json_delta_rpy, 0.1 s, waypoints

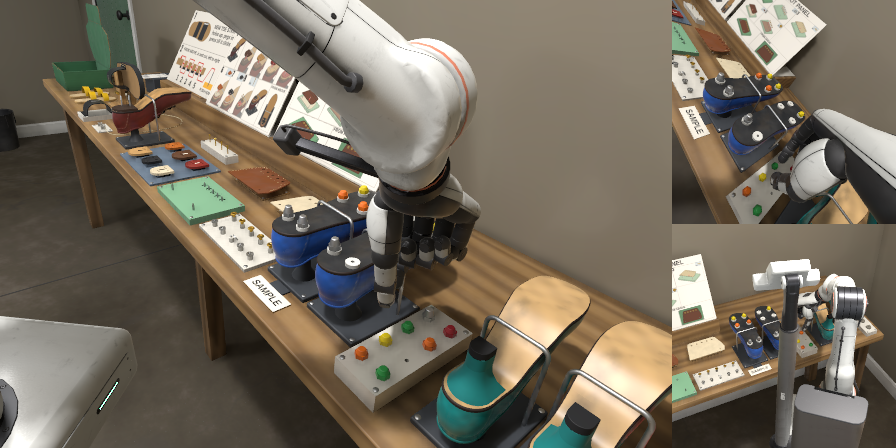R 514 237 123, -2 0 -100, 37 93 -1, 8, tips 22 46 177, 22 87 178, 9 62 106, -14 57 94, -31 55 85. Base. Camera 458 -233 458, -4 88 -48, 100 8 6

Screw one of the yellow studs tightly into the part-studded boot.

{"arm": {"position": {"x": 0.5, "y": -0.7, "z": -57.6}, "rotation": {"roll": -0.4, "pitch": -1.1, "yaw": -0.1}, "thumb": {"thumb_x": 0.1, "thumb_y": 0.1, "thumb_z": 0.0}, "index": {"index_x": -0.2, "index_y": 0.7, "index_z": 0.1}, "middle": {"middle_x": -0.1, "middle_y": -0.2, "middle_z": -0.1}, "ring": {"ring_x": -0.1, "ring_y": -0.4, "ring_z": 0.3}, "little": {"little_x": 0.6, "little_y": -0.6, "little_z": 0.2}}, "base": {"forward": -0.1, "left": 0.4, "turn_left": 0.0}}
